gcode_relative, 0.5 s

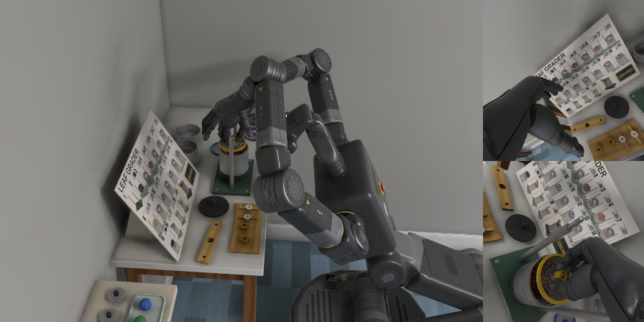R 490 -175 161, 7 -10 -99, 83 56 0, 12, tips 15 32 124, 21 59 125, 4 60 125, -12 53 121, -28 55 109. L 476 70 350, 0 0 -100, -100 0 0, 96, tips 15 12 123, 21 -106 124, 4 -106 125, -13 -107 122, -28 -104 102. Base. Camera 343 1272 1132, 7 -81 -59, -100 -8 0

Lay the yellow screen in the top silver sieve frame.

T1 G91 G1 X-2.3 Y0.4 Z-1.5 A0.0 B0.0 C0.0 S0.0
T1 M100 (thumb) -0.6 -2.9 0.7
T1 M100 (index) -0.2 1.3 0.2
